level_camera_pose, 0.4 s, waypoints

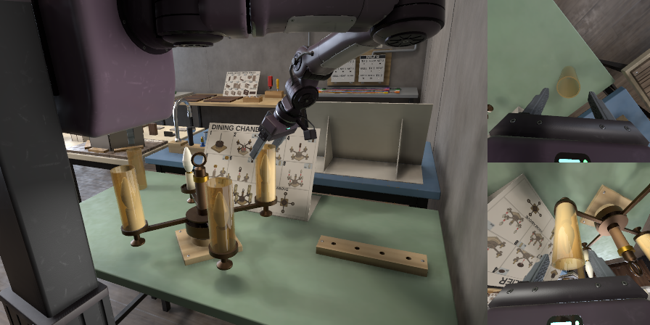R 44 276 882, -43 81 39, -69 -2 -73, 77. L -460 316 1253, 0 100 0, -30 0 95, 77. Base. Camera 1308, -2 33 94, 100 5 0
R511569471457581539431498427077 L385579563500600500470500595077 B500500500

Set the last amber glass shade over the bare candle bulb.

R515553468465589528436499423077 L385584563500600500471500596077
